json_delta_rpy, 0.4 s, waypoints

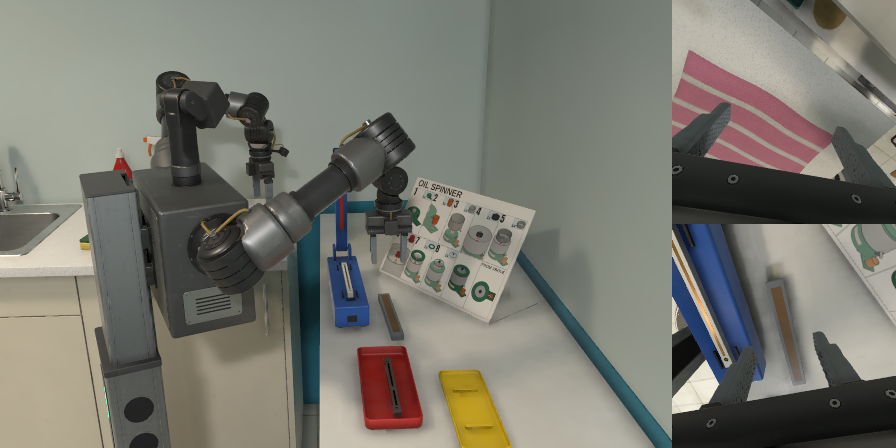R 532 -17 994, 0 0 -100, 94 -34 0, 62. L 375 510 1035, 0 0 -100, 0 -100 0, 110. Camera -207 -1361 1618, 38 86 -33, 91 -41 -2

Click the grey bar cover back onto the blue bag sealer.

{"right": {"position": {"x": -7.1, "y": -16.4, "z": -33.7}, "grip": 0.50}, "left": {"position": {"x": 0.0, "y": -0.1, "z": 0.0}, "rotation": {"roll": 0.0, "pitch": 0.0, "yaw": 0.1}}}
